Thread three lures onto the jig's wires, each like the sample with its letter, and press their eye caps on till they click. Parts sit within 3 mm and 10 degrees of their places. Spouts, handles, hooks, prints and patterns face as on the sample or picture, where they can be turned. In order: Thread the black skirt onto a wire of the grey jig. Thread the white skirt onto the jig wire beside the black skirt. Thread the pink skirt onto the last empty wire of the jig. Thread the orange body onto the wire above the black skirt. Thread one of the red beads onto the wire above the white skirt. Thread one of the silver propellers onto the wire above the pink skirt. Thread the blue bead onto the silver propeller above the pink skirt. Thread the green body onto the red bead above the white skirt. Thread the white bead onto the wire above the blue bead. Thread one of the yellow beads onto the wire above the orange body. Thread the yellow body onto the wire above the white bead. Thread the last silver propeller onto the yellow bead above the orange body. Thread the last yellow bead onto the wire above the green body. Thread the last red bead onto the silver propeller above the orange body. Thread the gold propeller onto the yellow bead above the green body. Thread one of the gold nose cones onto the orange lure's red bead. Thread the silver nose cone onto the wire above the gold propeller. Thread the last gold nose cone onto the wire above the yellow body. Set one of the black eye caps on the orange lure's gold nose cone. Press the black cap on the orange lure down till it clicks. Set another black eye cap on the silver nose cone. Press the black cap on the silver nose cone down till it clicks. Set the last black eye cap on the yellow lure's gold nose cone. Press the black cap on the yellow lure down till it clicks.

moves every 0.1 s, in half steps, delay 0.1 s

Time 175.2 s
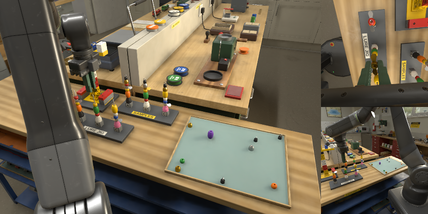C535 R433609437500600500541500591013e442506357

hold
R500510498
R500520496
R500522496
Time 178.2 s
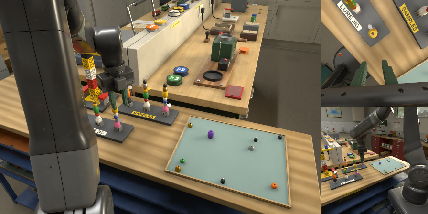C535 R463614414500600500585500552031e455498341

R555524455500536498500
R555526457500536500500
R555530457500536500500
R553532457500536500500
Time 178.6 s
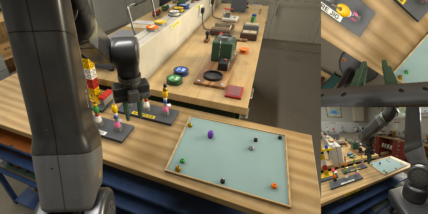C535 R476619404500600500597500526031e459497339

R553534457500536500500
R553534457500536500500
R551536459500536500500
R551536459500536498500
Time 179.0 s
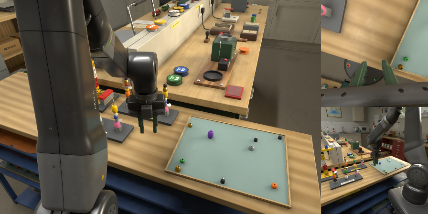C535 R488627395499600500600501498031e464498340

R551536459498536498500
R551536457500536500500
R555538457500532500500
R555538457500524498500
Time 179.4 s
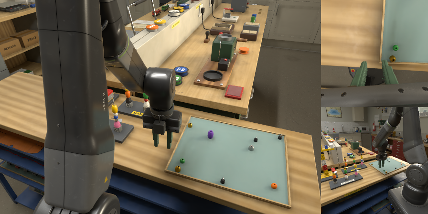C535 R499635386499600500596501471031e470499344

R543530465500514498500
R529520473
R516510486
hold
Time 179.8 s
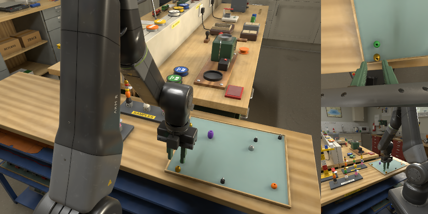C535 R508642379500600500591500459031e478502348

hold
R498500498
R498504498
R500526498
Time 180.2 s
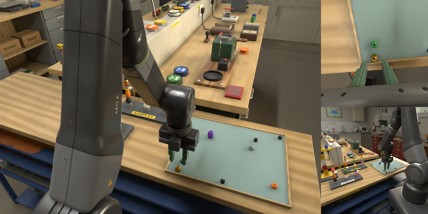C535 R510643378500600500591500460031e478502348

R500546500
R500544500
R498530498
R498516498
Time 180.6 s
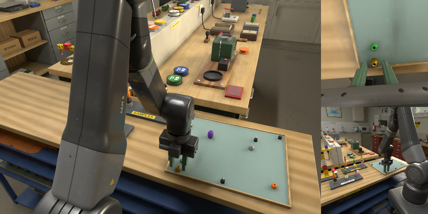C535 R510651378500600500591500460031e482507355

hold
hold
R500498498500500500482
hold
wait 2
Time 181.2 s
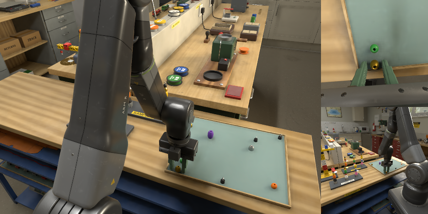C535 R510653378500600500591500460031e482508357

hold
hold
hold
R500498498500500500495
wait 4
R498500500
hold
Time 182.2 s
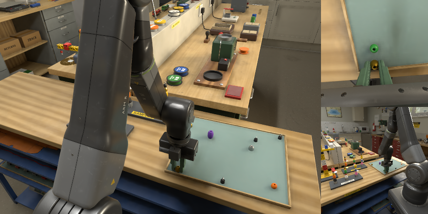C535 R510653378500600500591500460017e482508357

hold
hold
R488478506
R472458517
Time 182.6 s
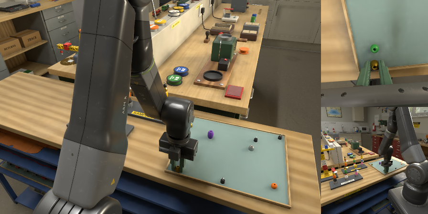C535 R509652378500600500591500459017e482508358

R451450533
R431450548
R421452556
R419454556
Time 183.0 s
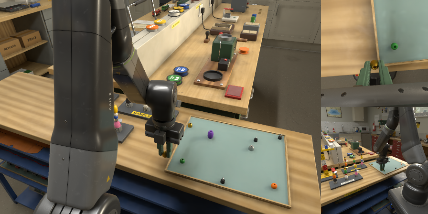C535 R497641387501600500591499459017e472503351

R419454556
R419456556
R421456556
R421454556
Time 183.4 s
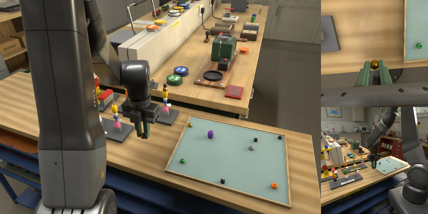C535 R479632399501600499591499459017e462500346

R419456556
R419456556
R421456556
R421456556
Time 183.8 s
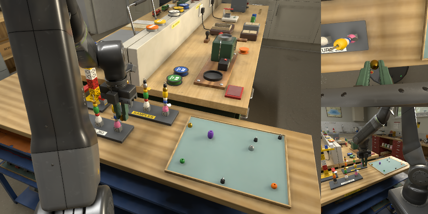C535 R461622412501600500591499459017e454499345

R419460556
R419462558
R417468558
R417472558
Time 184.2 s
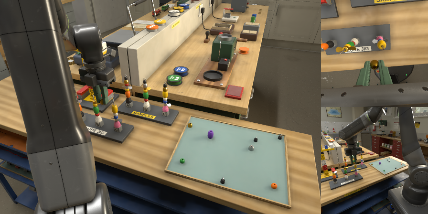C535 R443613425501600499591499460017e448501348

R415480560
R415486560
R417492558
R425496554
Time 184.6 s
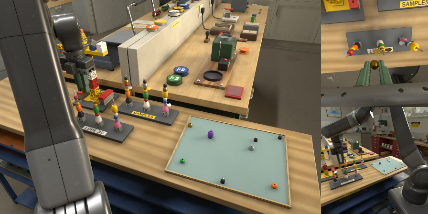C535 R424609438501600499591499459017e439507356

R443500539
R463502525
R482498512
R496498502
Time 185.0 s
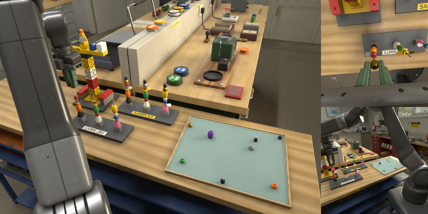C535 R412610446500600499591499459017e433513364

hold
hold
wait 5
R502508496
R502518496
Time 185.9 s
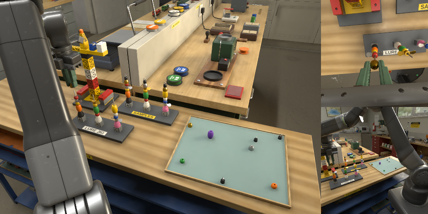C535 R412609446500600500591500460017e432513364

R502520498
R502518500
R502522498
R500526498
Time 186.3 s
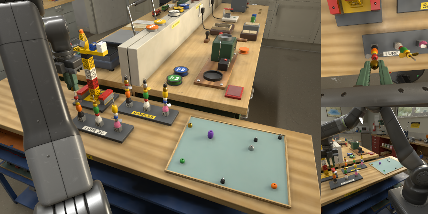C535 R412614446500600500591500460017e432514365

R500526498
R500522498500500500510
R502512498
hold
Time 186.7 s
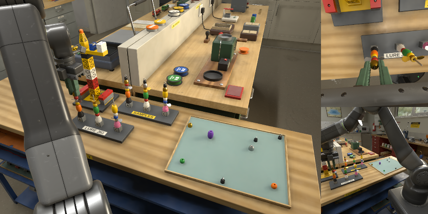C535 R412620446500600499591500460017e431516367

hold
hold
hold
hold
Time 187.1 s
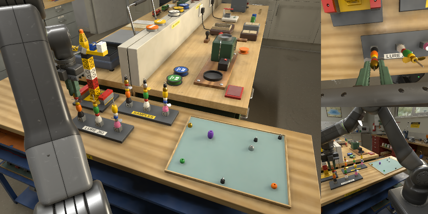C535 R412620446500600500591500460027e431516368

hold
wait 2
R500472498
R504446496500500500504
R524430491
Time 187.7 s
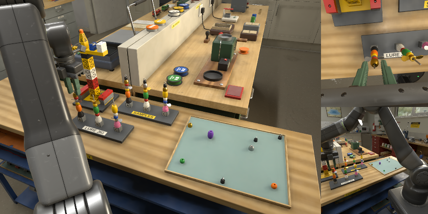C535 R412616446500600500591500460027e431515367

R548432485
R573462476
R593498470
R601516470
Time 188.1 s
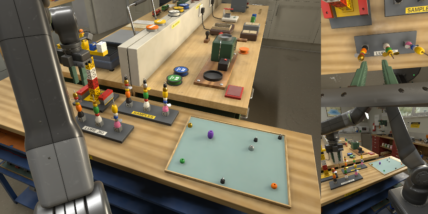C535 R425606443500600500591500460031e438509360

R601520468
R601522468
R601522468
R599522470
